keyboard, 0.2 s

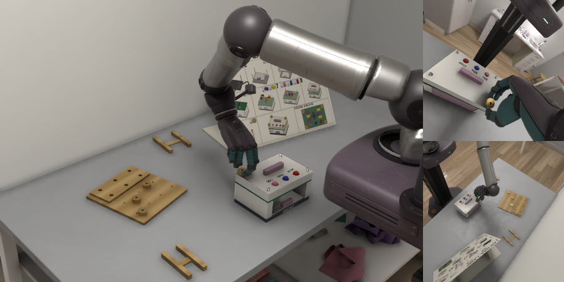R 106 779 1247, 0 100 0, 59 0 -81, 26, tips 15 26 124, 24 67 125, 6 68 125, -10 40 62, -22 39 56. Base. Camera 891, 2 49 87, 100 -3 0

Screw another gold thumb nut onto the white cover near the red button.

> r16 thumb 0 0 1 little 0 0 1
